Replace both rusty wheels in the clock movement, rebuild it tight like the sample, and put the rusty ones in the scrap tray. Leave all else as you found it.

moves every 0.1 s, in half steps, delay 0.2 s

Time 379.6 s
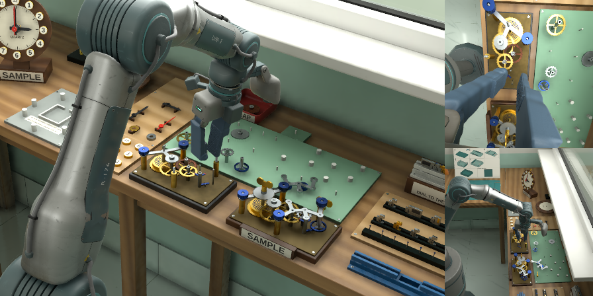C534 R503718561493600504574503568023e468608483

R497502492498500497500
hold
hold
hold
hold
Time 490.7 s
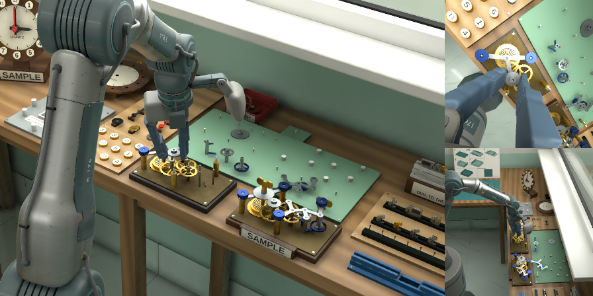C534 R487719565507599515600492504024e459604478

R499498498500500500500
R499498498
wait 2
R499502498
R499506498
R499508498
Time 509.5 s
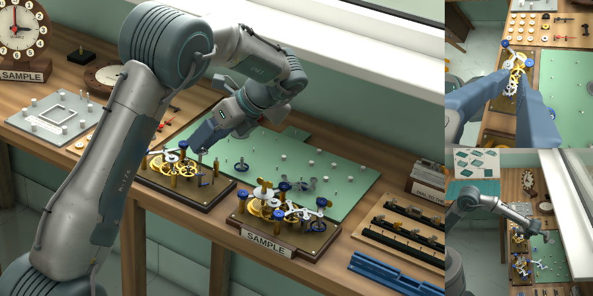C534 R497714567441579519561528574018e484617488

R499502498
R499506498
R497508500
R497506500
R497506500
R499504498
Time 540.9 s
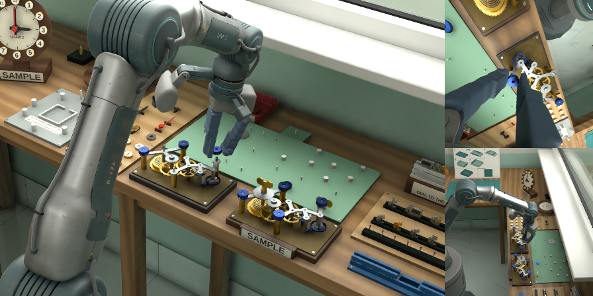C534 R504718565484599496403484480020e473614490

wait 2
R499502498
R499506498
R499508498
R499508498
R499510498
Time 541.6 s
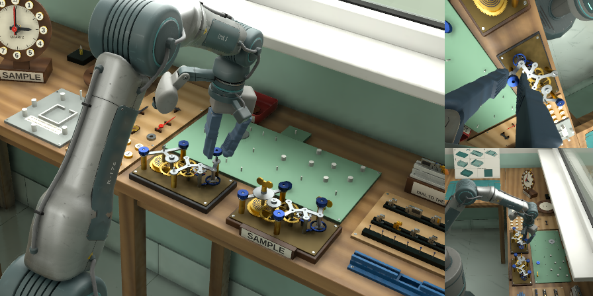C534 R504719565484599496403484480020e474614491

R499512498
hold
hold
hold
R497498502500526500500
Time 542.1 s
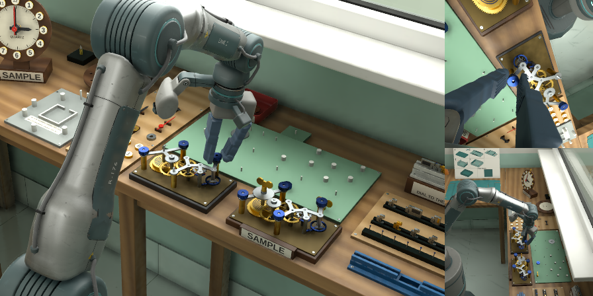C534 R504722565484599496403484480020e474615492

R496498505500552500500
R498498507502568499500
R498498507502574499500
R499498506500574500500
R499498506500566500500
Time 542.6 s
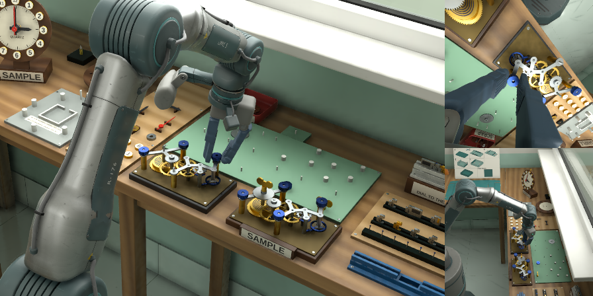C534 R504722567485599504405484526020e474613489

R500498503500540500500
R498498501500514500510
R497498500500502500507
hold
hold
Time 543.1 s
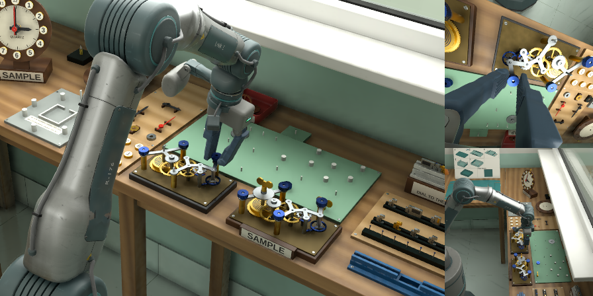C534 R504722568487599508418484555026e473612488

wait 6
R500498497
hold
hold
R493496490494500492500
R487494482491500484500
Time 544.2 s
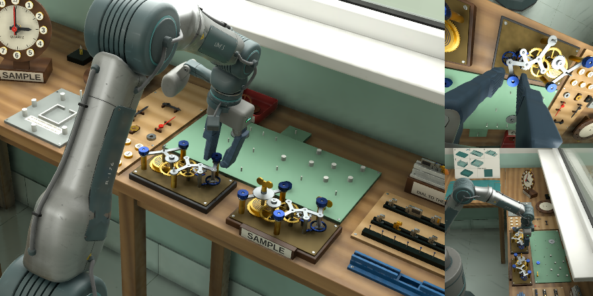C534 R504722568487599508418484554027e473612488

R490494483488500481500
R502496489491500484500
R511498504493500490500
R516498515
R525498526
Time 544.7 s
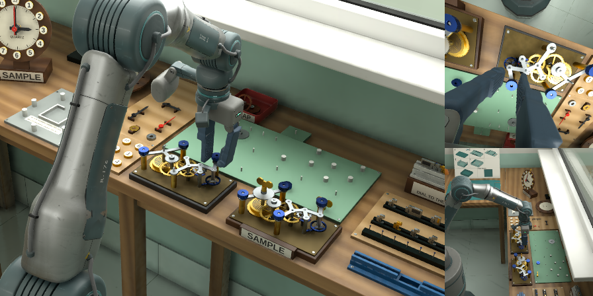C534 R503721565499600501417499555027e469611488

R529498528
R538498514
R541498492
R536498465
R513498448
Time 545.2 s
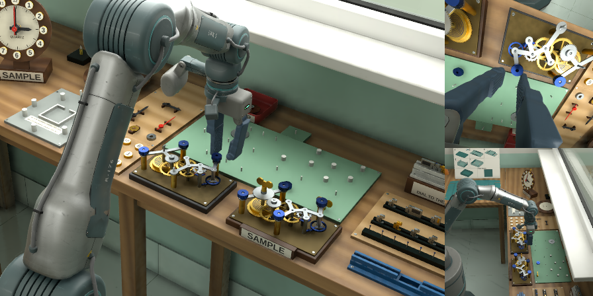C534 R509721572500600500417500555027e472615493

R488498447
R476496461
R458496471
R453496488
R458496507
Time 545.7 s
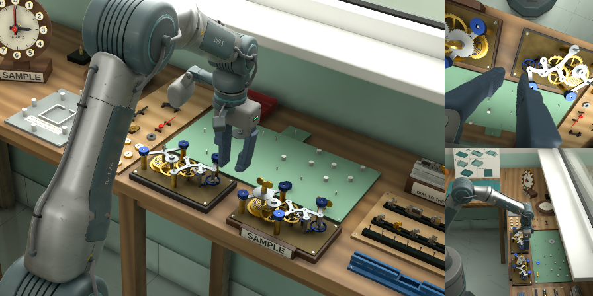C534 R511721561500600500417500556027e472611487

R465498526
R488498544
R516496548
R532496543
R531498532
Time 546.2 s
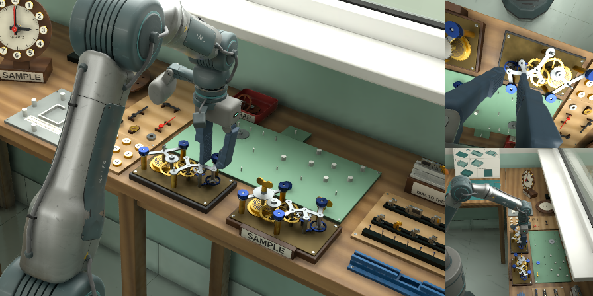C534 R503721565500600499416501555027e468611488

R534498512
R541498492
R535498466
R516496448
R490496447
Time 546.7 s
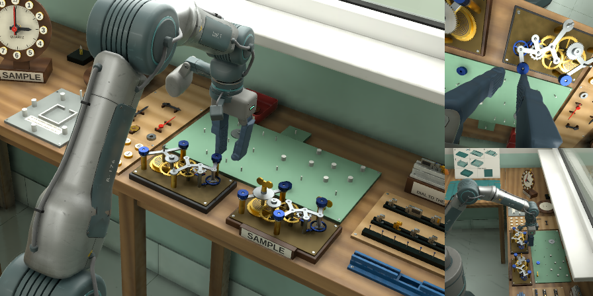C534 R513721570500600500417500555027e473615492

R474496459
R460498473
R454498485
R466496495
R476496505
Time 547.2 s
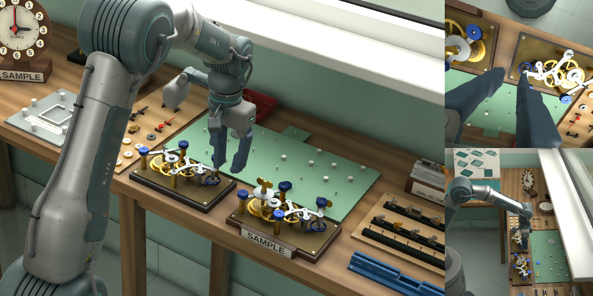C534 R508721559501600499417501555027e470610485

R481496514
R482498519
R491498524
R503496528
R514496529
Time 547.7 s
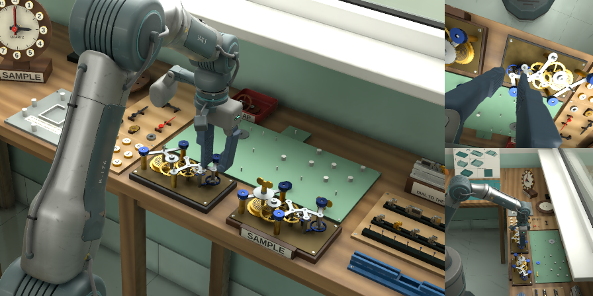C534 R503721561500600499417501555027e468610486

R520496527
R520498523
R517498520
R515498516
R510498510
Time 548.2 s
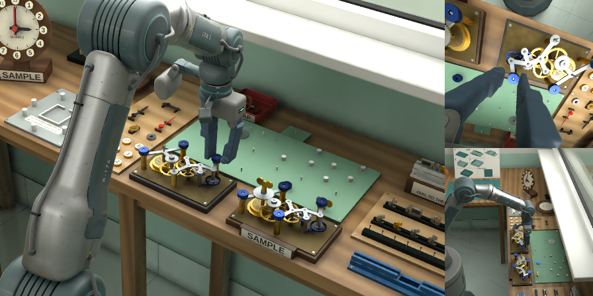C534 R506721569500600499416500555027e470614491

R504498505
R497498500
hold
hold
R497496500
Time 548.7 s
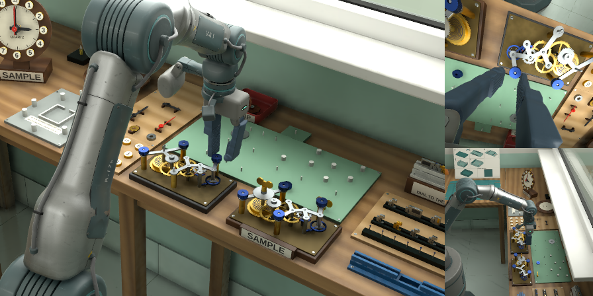C534 R507721570500600499417500555027e471614492

hold
hold
hold
R491504484500476500500
R485508474500452500500
R488508477500442500500
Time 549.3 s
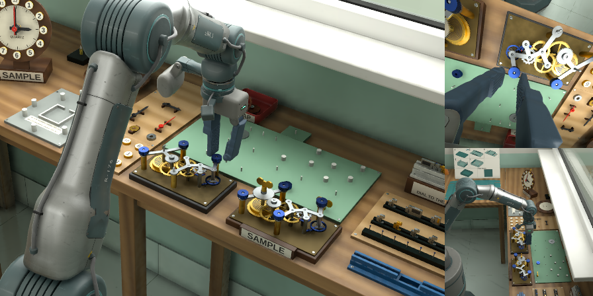C534 R506721570500600499417500555027e471614492

R496508488500446500500
R499506496500466500500
R500500497
hold
hold
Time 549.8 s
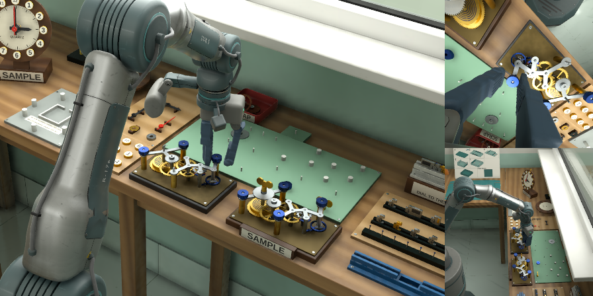C534 R504724566500600500401500514027e470613490

R499498498500500500473
hold
hold
hold
R499496498
hold
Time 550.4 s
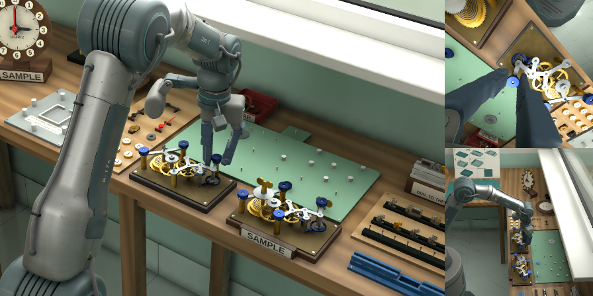C534 R504724566500600500401500515021e470613490

R499496498500506500500
R502496499500530500500
R504496502500556500500
R505496504500568500500
R507496502502570499500
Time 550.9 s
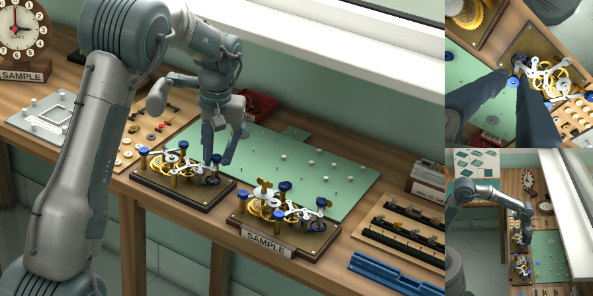C534 R505724566499600500403499523020e470613490

R506496501502572499500
R507496500502572499500
R507496500500572500500
R507496500500568500500
R506496498500544500500
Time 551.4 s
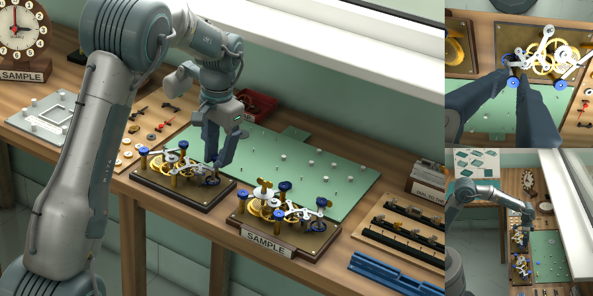C534 R505724568499600500440500580020e471614491

hold
hold
hold
R504496495499502498510
R504496495499502498508
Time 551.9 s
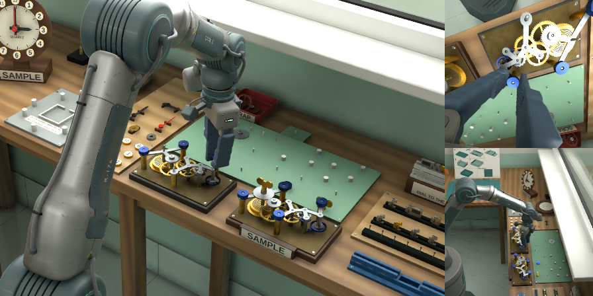C534 R506724568499600500462500593020e471614491

hold
hold
hold
hold
hold
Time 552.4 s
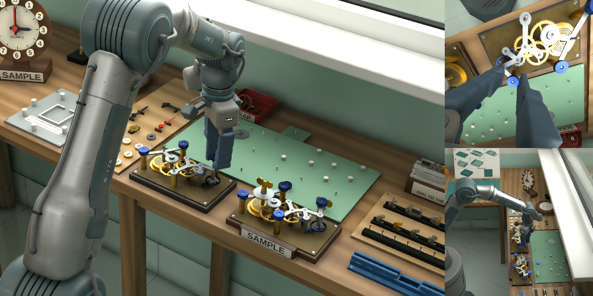C534 R506723568500600500463500593029e471614492

hold
R500492497
R498484501
R498472501
R502468499
R515472496503494500500
R532482493504486502500
R552490489504480505500
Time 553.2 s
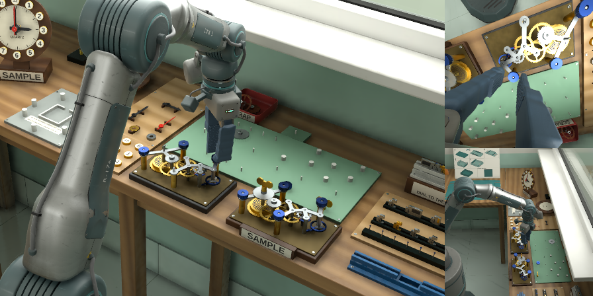C534 R507718569500600500463500593029e470613490

R565498486505478506500
R576506485506474505500
R582514483506470505500
R578528484509468506500
R569540486508470504500
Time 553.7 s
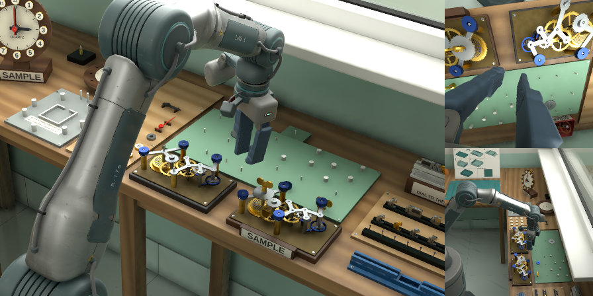C534 R523718566494600504444494583029e478615489

R556542488507474502500
R546536491507478502500
R534528492506484501500
R525520494504488499500
R510510497503494500500
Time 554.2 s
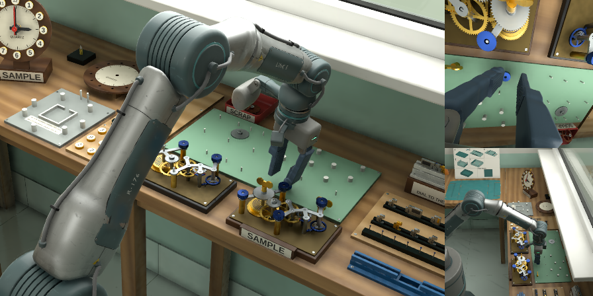C534 R540728563488599509426485566029e490622491

hold
R499496498
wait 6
R494496499
hold
hold
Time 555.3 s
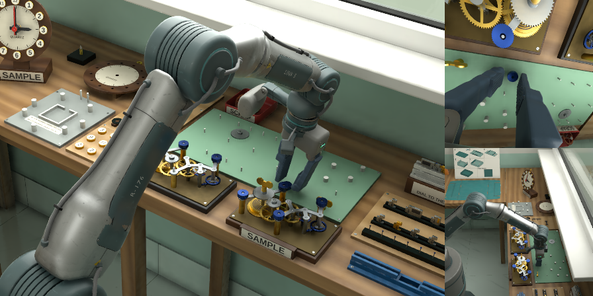C534 R542731562487599510424484563029e493624492

hold
R497502500
R496508501
R494510502
R496508501
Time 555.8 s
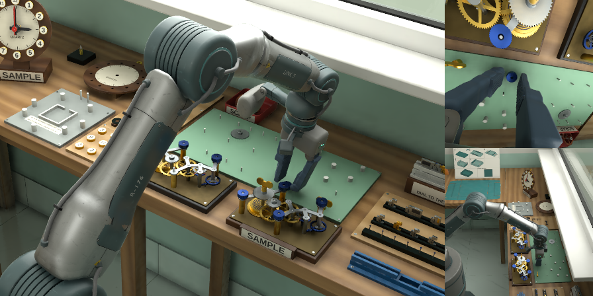C534 R542731563487599510424484563029e493624492

R497506500
R499506498
R500508497
R500508497
hold
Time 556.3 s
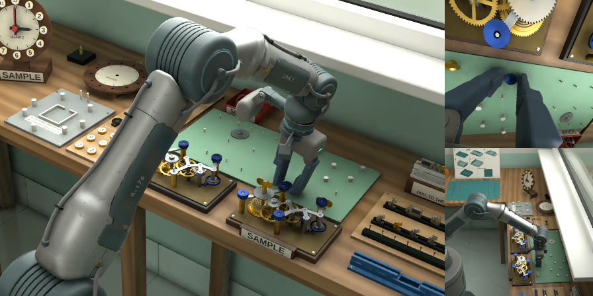C534 R541734563487599510424484563029e494625493

R497502500500500500488
hold
hold
hold
hold
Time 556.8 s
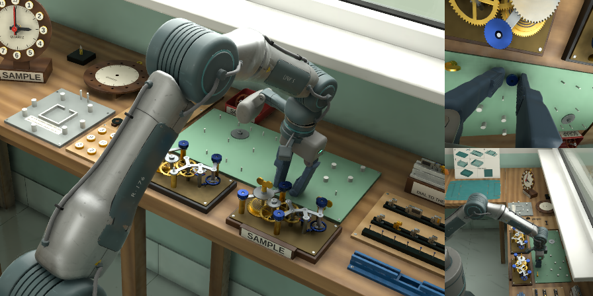C534 R542735563488599510424484563021e494625493

hold
R497500500500500500495
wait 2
R499492498
R496484498
R482470496500494497500
R464460495500488497500
R442454493500484500500
R426452491498480501500
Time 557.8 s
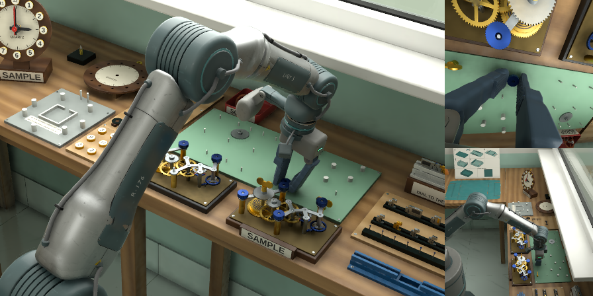C534 R541732563487599510423484562021e493624492

R412450489500478500500
R400450487500476500500
R395460486498476501500
R392472486498474501500
R392486486498474501500
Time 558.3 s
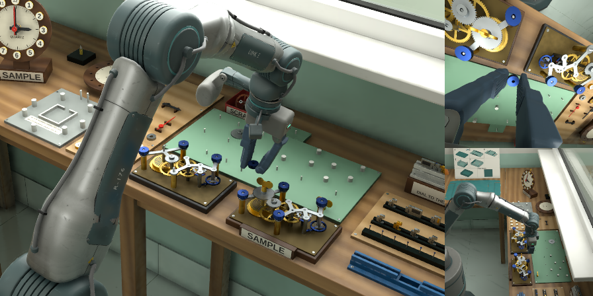C534 R520720560487599508413485546021e479613485

R392494486500476503500
R403498488500480503500
R417500490501482502500
R437504492501486502500
R454506495500490503500
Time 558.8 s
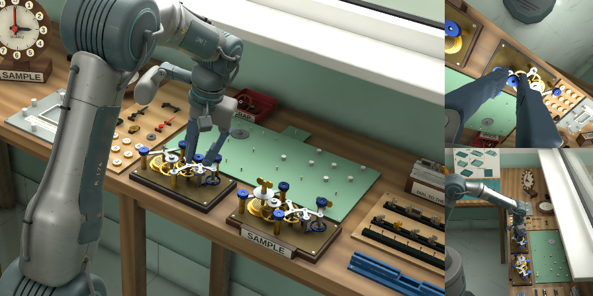C534 R493716557486599504405485526021e466606479

R475504496498494501500
hold
R500498497
R502498499501500502500
hold
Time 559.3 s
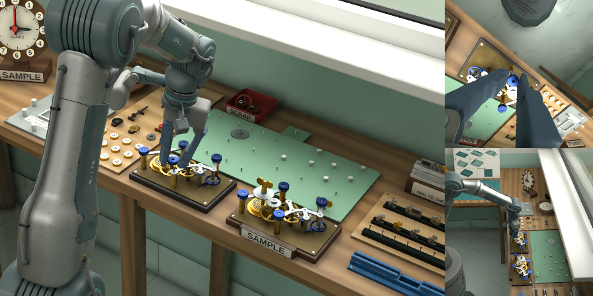C534 R482718556485599502403485518021e462605478

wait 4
R500498497
hold
hold
hold
R499502498
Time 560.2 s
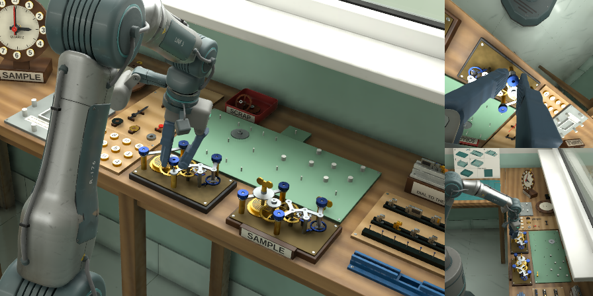C534 R482718556484599503403484518021e462605478

R499506498
R499508498
R500510497
R500510497
R499510498
R499506498
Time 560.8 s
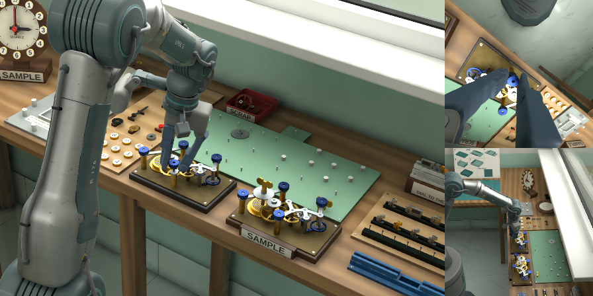C534 R482720556484599502403484518021e462605479

hold
hold
R501498502502526499500
R501498504500552500500
R502498506500568500500
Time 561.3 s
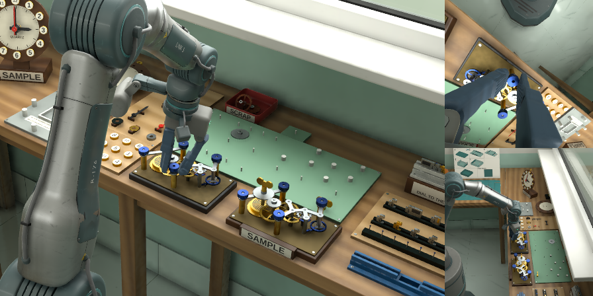C534 R482722556484599503403484520021e463605479

R504498505500574500500
R505498504502574499500
R505498504500566500500
R504498502500540500500
R502498499500514500510
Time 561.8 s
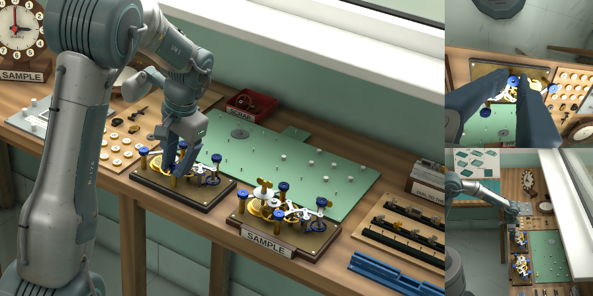C534 R483722557490599512435484574021e461604476

R500498500500502500506
hold
hold
hold
hold
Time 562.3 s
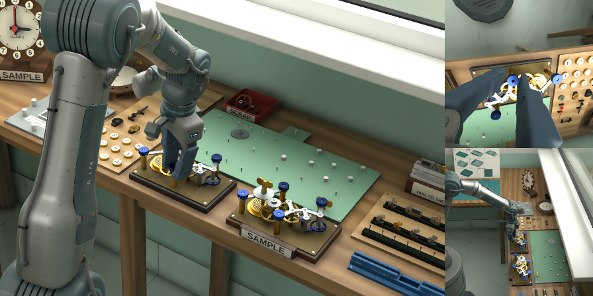C534 R484722558491599512444485581027e461604476

R488496491492500493500
R480494487484500489500
R485496486483500488503
R499498488484500489500
R513498498
R523496508
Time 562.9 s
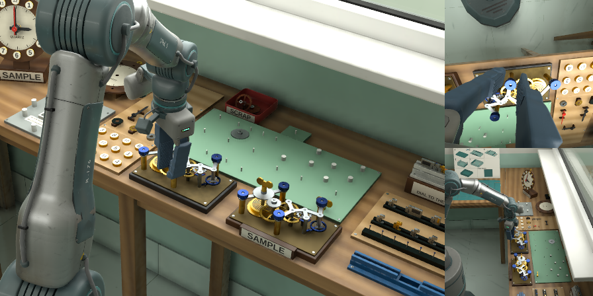C534 R481721556497600504443495582027e459604477

R534496515500500500500
R541498514
R540498497
R536498475
R520498453
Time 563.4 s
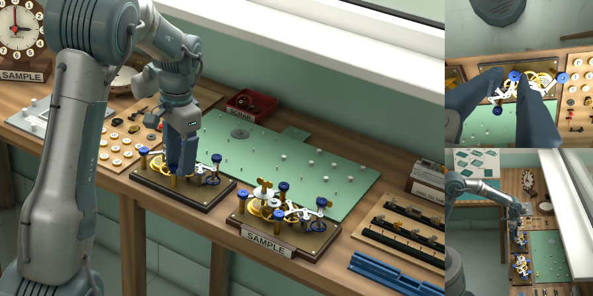C534 R487721559499600500443500582030e461606482

R495498446
R472498456
R462496473
R452498489
R452498506
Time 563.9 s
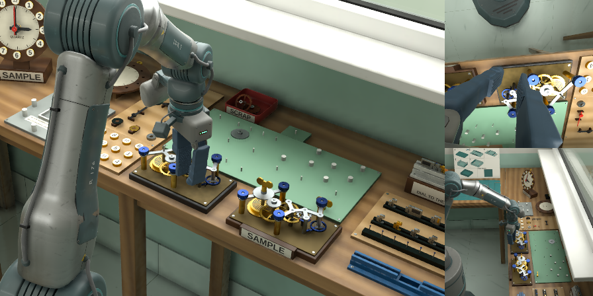C534 R491721551500600500444500583030e461604476

R464496522
R477496540
R505496544
R532496539
R545496526
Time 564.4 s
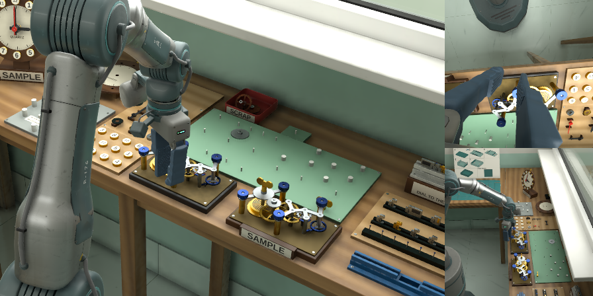C534 R480721553500600499443501582030e458605478

R542496516
R539496498
R536496475
R520496453
R495496446
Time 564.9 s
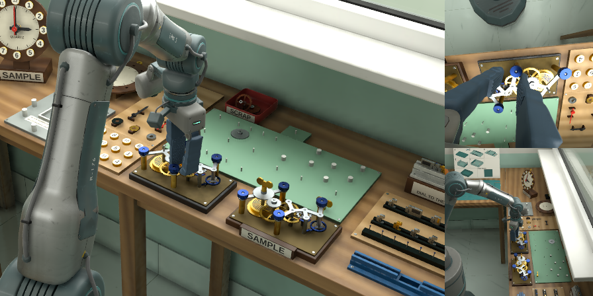C534 R488721560499600500444499583030e462607482

R470496457
R464498475
R453498490
R451498502
R466498508
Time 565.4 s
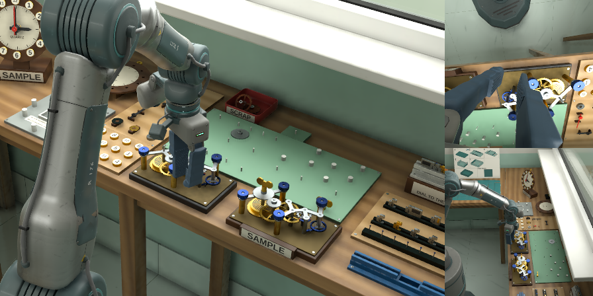C534 R489721549500600500444500583030e460603475

R480498513
R487498520
R491496524
R502496526
R515498526
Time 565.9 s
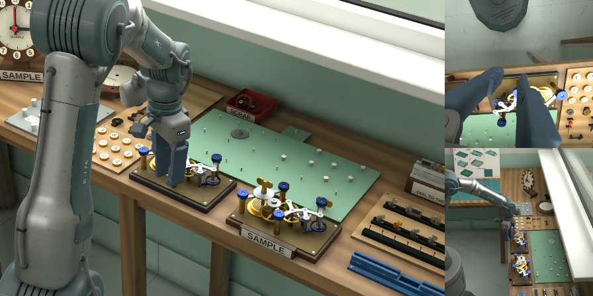C534 R480721551500600499443501582030e458604476

R524498519
R528496514502500499500
R527496512
R527498512
R519498508
